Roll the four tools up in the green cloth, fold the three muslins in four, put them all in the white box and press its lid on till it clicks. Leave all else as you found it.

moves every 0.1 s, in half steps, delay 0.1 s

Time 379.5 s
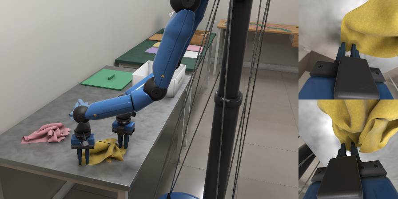C523 R479705582500600500404500528011e533609628 L438705546499600500599501512020e513617551

R500506502500500500495
R500506502502500498495
R500504502 L502504500502500498495
R502504502500500500495 L502504500502500498495
hold
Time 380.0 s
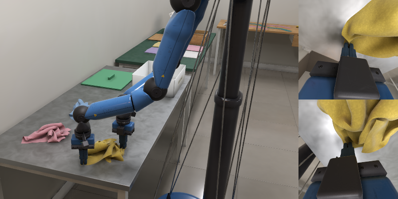C523 R479705582500600500404500528003e532609628 L438705546500600500599500512002e513617551

L502506500
R502506502
L502504500
hold
hold
R500504502
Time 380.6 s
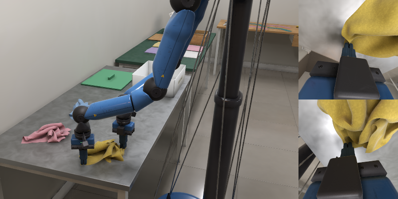C523 R479705582500600500404500528002e533609628 L438705546500600500599500512002e512617551

hold
L500506500
R502506502
hold
L502504500
R502504502
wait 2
R502506502
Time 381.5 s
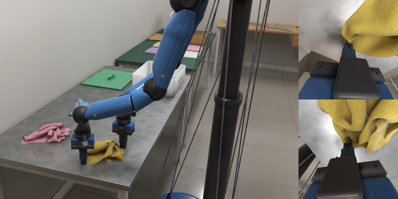C523 R479705582500600500404500528002e533609628 L438705546500600500599500512002e513617551

hold
hold
R500504502
hold
hold
R502506502
hold
hold
R502504502 L502506500
hold
hold
R500506502 L502504500
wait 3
R502504502
hold
hold
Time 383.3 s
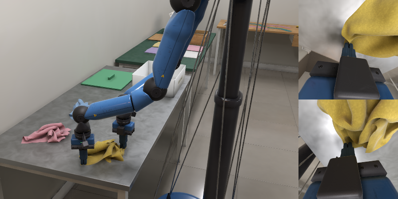C523 R479705582500600500404500528002e533609628 L438705546500600500599500512002e513617551

R502506502
hold
hold
L500506500
R502504502
L502504500
hold
R500506502
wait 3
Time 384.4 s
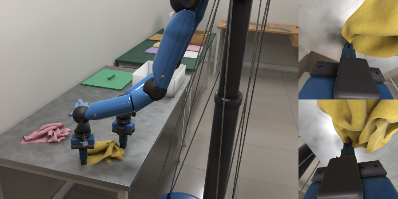C523 R479705582500600500404500528002e532609628 L438705546500600500599500512002e513617551

R502504502 L500506500
hold
hold
hold
R501488510502500502500 L502488502500502502500
R501468522503502504500 L503468506501504506500
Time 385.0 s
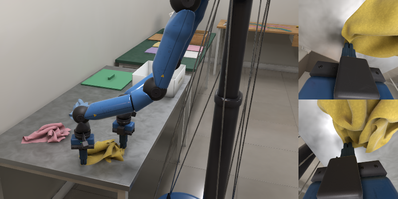C523 R479705582500600500404500528002e533609628 L438705546500600500599500512002e512617551

R502452530503502508500 L501452508501506508500
R505446536503500510500 L503446510501508508500
R504448538503500508500 L504448512501508508500
R500454538503500506500 L502454514501508508500
R496460539503500506500 L500460516501508506500
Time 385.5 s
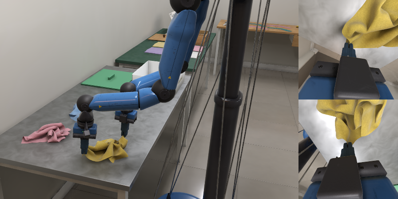C523 R479692591493600502405492529002e543616638 L439692549492600502600508505002e521619552

R492462540503500506500 L501462518501510506500
R490462542503500506500 L503462520501510506500
R490464544503500506500 L505462521501510506500
R491464546 L505464523501510504500
R489464546503500504500 L506466525501510504500
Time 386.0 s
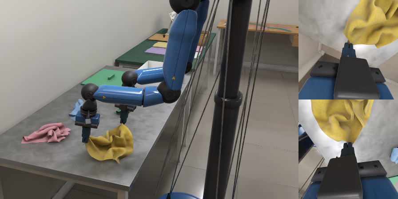C523 R477681603488599504405487528002e550618645 L440681554487599503599513496002e527620553

R486464544503500506500 L506464525501510506500
R486466544503500508500 L505464523501510506500
R487462548503500508500 L506464525501512506500
R486460553503500508500 L506462529501512508500
R482458555503500508500 L509458533499512508500
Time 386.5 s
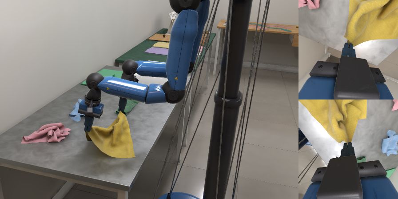C523 R473671616482598506406481528002e554619650 L441671562481598505597519486002e531620553

R480458558503500508500 L511458535499514508500
R482462555503500508500 L511462533499514508500
R483466549503500508500 L510466529499512508500
R487474534 L507474521501508506500
R491484522503500504500 L504484514501506504500
